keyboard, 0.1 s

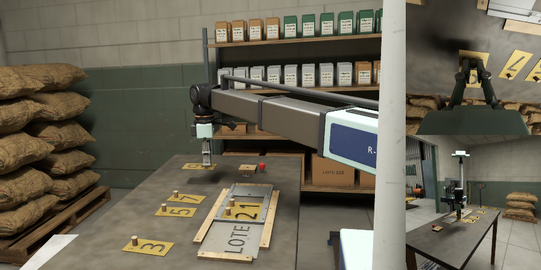R -7 365 1236, 0 100 0, -9 0 -100, 13. Camera 447, -1 22 98, 100 6 0

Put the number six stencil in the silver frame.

> d6 s5 q10 x13
